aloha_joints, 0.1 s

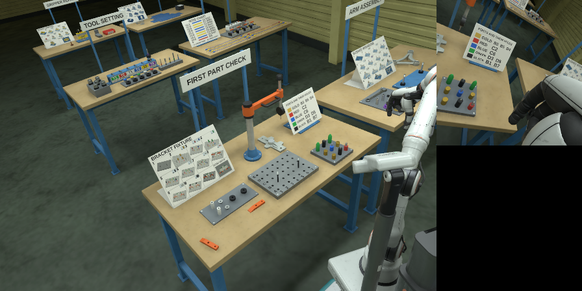R joints 54 -6 67 -7 112 -77, 409 -258 358, 5 1 -100, 100 -7 5, 64, tips 22 7 177, 21 122 178, 9 62 106, -14 57 94, -30 55 85. Torso joints 280. Base. Camera -630 732 1211, 81 -13 -57, -25 -96 -14
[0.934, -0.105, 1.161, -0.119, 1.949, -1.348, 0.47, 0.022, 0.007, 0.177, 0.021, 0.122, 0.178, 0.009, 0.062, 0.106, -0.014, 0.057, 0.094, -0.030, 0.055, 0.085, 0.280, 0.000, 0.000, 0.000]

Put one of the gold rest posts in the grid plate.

[0.926, -0.124, 1.199, -0.094, 1.900, -1.322, 0.35, 0.022, 0.019, 0.177, 0.021, 0.110, 0.178, 0.009, 0.062, 0.105, -0.014, 0.057, 0.094, -0.030, 0.055, 0.085, 0.280, 0.000, 0.000, 0.000]
